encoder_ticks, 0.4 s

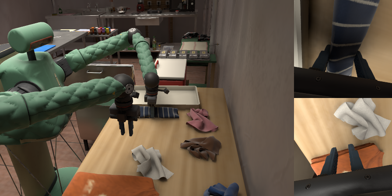R joints -35 116 44 121 111 -84 -33, 619 -376 182, 0 0 -100, 98 -18 0, 24. L joints 108 33 -112 113 -81 73 75, 690 48 23, 0 -1 -100, -1 -100 1, 49. Torso joints 507. Base. Camera 799 -1164 746, -10 88 -46, 99 9 -4
1644,3372,2553,3427,3308,1097,1676,24,3281,2422,774,3330,1132,2878,2904,49,507,0,0,2048

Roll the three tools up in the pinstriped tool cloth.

1644,3371,2553,3427,3308,1097,1676,24,3280,2426,773,3331,1130,2879,2901,45,507,0,0,2048
